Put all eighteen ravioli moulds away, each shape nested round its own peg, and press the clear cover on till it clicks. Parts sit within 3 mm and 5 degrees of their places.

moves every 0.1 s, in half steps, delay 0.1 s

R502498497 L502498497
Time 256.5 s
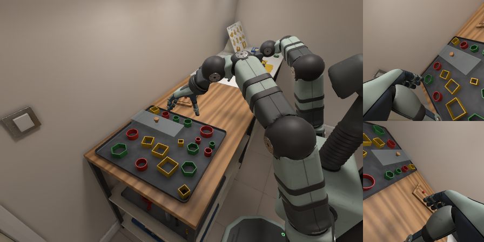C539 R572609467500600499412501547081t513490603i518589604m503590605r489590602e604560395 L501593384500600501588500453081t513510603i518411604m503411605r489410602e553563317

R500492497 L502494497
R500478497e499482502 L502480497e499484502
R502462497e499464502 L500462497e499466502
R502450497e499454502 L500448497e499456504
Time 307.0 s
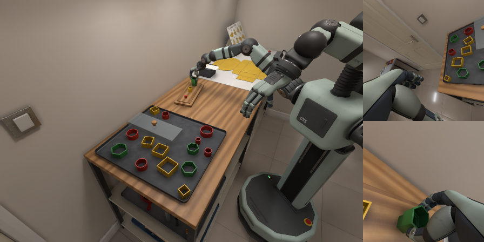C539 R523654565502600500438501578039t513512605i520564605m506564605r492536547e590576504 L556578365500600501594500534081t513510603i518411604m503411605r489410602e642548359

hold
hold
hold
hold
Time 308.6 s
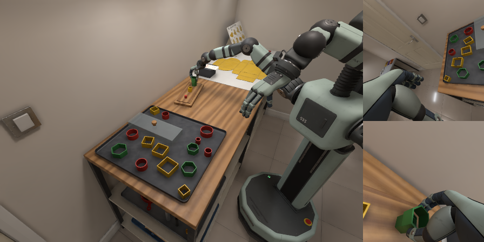C539 R523652565502600500438501578039t512512604i520564605m506564605r492536547e591576504 L556578365500600501594500534081t513510603i518411604m503411605r489410602e642548359

R501508498
R502508497
R504508498
R504508498
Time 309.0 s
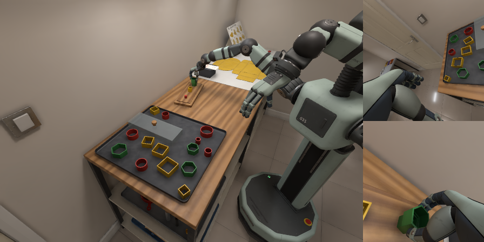C539 R523654565502600500438501578039t512512604i520564605m506564605r492536547e590576504 L556578365500600501594500534081t513510603i518411604m503411605r489410602e642548359

R503508500
R503508500
R503508500502498501500
R504508498
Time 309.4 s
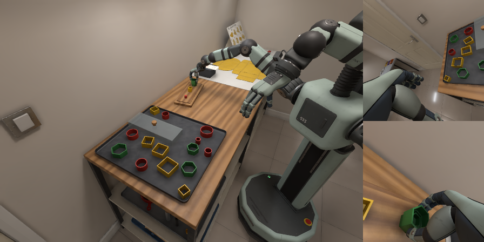C539 R523656565502600500438501578039t512512604i520564605m506564605r492536547e590577505 L556578365500600501594500534081t513510603i518411604m503411605r489410602e642548359

R504506498500498500500
R504506498500498500500
R504508498500496500500
R504508498
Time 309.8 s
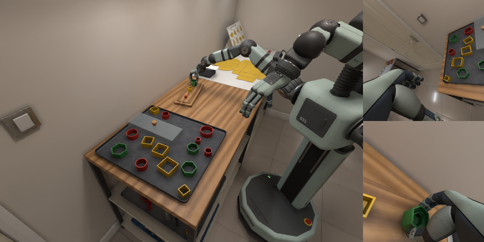C539 R523658565501600500436501577039t512512604i520564605m506564605r492536547e590578505 L556578365500600501594500534081t513510603i518411604m503411605r489410602e642548359

R503508500
hold
hold
Ri500495500m499493499
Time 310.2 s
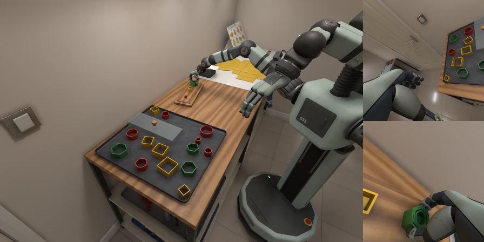C539 R523660565502600500435501576039t512512604i520564605m505564605r492536547e590579506 L556578365500600501594500534081t513510603i518411604m503411605r489410602e642548359

hold
Rt500510499i500496500m500495499
R502500497t500503500i500499500m500498500
Rt500499500i500500499m501500500
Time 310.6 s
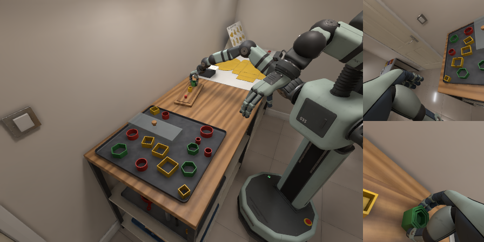C539 R523660565501600500435501576040t512512604i520564606m505564605r492536547e590579506 L556578365500600501594500534081t513510603i518411604m503411605r489410602e642548359

Ri500501500m500501500
Rt500499500
Ri500502500m500501500
R503494500t500497500i500503500m500503500
R503478500t500496500i500506500m500506500r500499502
R502458497t500497500r500498505
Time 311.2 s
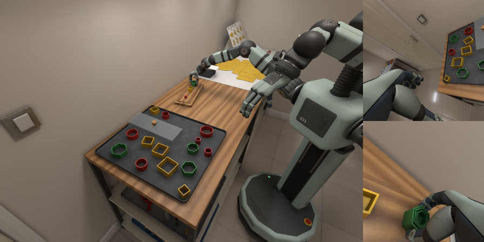C539 R523660565502600500435501576046t512508605i520567605m505567605r492536547e590578505 L556578365500600501594500534081t513510603i518411604m503411605r489410602e642548359

R503444490t500499500r500498507
R503442480500496500500m500502500r500499505
R501456450500490500500t501497500i500504500m500505500r500500504
R497474422500484500500t501495500i500506500m500506500
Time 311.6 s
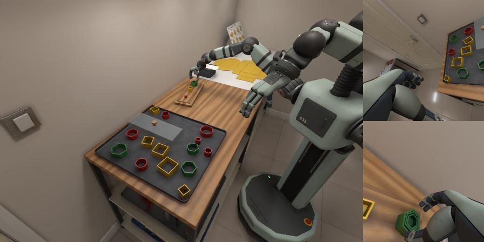C539 R523649562501600500434501575052t512506605i520571605m505572605r492534553e593571502 L556578365500600501594500534081t513510603i518411604m503411605r489410602e642548359

R496486401500482500500
R493494391500480500500t500497500
R494498387500480500500
R494498387500480500500
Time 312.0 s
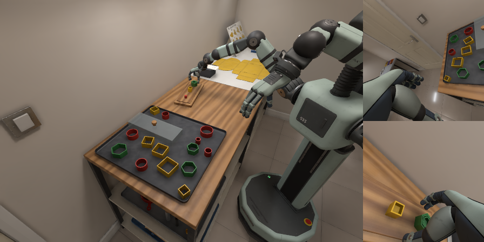C539 R522647544501600501426501567062t513502605i520577605m505577605r492534555e595564495 L556578365500600501594500534081t513510603i518411604m503411605r489410602e642548359

R494498387500480500500
R496498388499478502500
R496498388499478502500
R494498387500480500500
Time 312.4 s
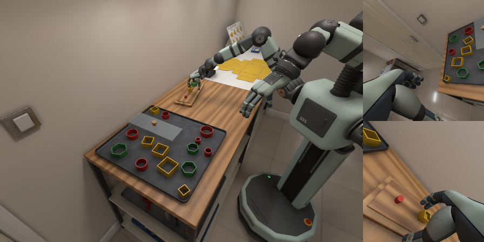C539 R520647518500600501415500553063t513501605i520577605m505577605r492534555e596557483 L556578365500600501594500534081t513510603i518411604m503411605r489410602e642548359

R494498387500480500500
R494500387498480499500
R494498387498480499500
R494498387500480500500
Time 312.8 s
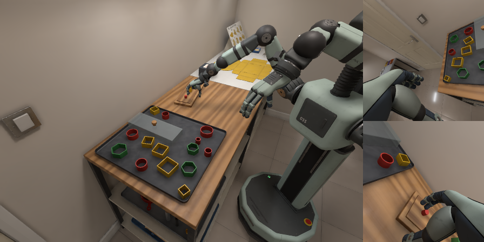C539 R518647495501600501409500541063t513501605i520577605m505577605r492534555e597554472 L556578365500600501594500534081t513510603i518411604m503411605r489410602e642548359

R496498388500478500500
R496498388500478500500
R494498387499480502500
R494500387499480502500
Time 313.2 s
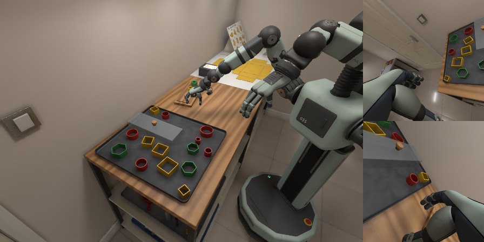C539 R517647471501600501403500526063t513501605i520577605m505577605r492534555e597553462 L556578365500600501594500534081t513510603i518411604m503411605r489410602e642548359

R494500387500480500500
R494498387500480500500
R494498387500480500500
R495496389499478502500
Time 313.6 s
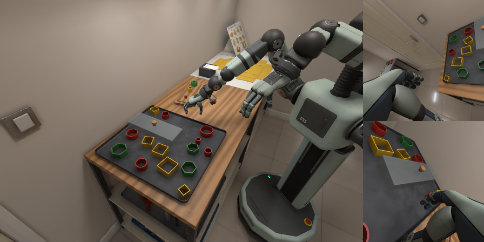C539 R515647448500600501401500512063t513501605i520577605m505577605r492534555e596555451 L556578365500600501594500534081t513510603i518411604m503411605r489410602e642548359

R495498389499478502500
R496500388500480500500
R494506387500480500500
R495516392498480499500
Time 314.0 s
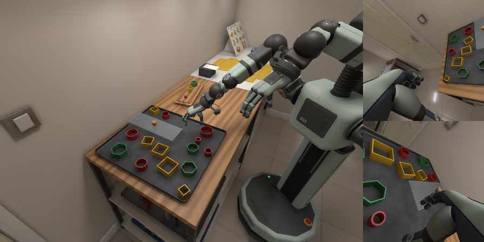C539 R514647424500600501400500497063t513501605i520577605m505577605r492534555e595559441 L556578365500600501594500534081t513510603i518411604m503411605r489410602e642548359

R496532408497482500500
R497542429499484502500
R499546456500488500500
R502542478500492500500
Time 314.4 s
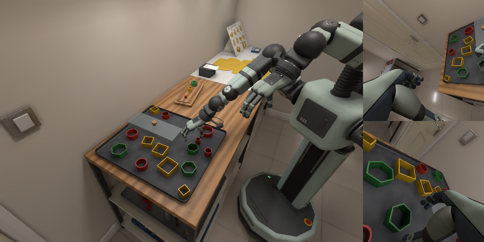C539 R512655406500600501401500484063t513501605i520577605m505577605r492534555e591566434 L556578365500600501594500534081t513510603i518411604m503411605r489410602e642548359

R502526494
R503508500499498502500
hold
hold
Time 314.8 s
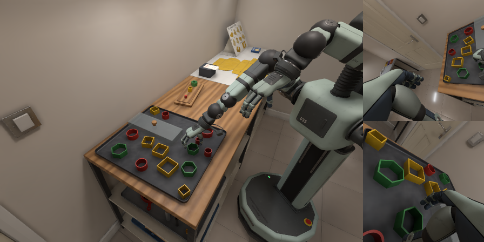C539 R512659405500600500402500482063t513501605i520577605m505577605r492534555e589568434 L556578365500600501594500534081t513510603i518411604m503411605r489410602e642548359

hold
hold
R500498503
hold
R502498504
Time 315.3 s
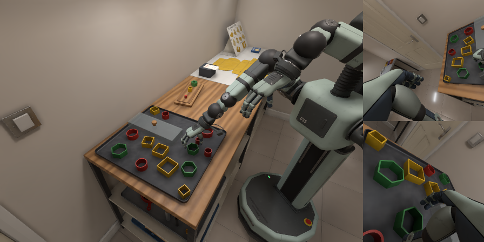C539 R512659405500600500402500482063t513501605i520577605m505577605r492534555e589568434 L556578365500600501594500534081t513510603i518411604m503411605r489410602e642548359

hold
hold
hold
R504510498
R504522498t500502500i500499500m500498500
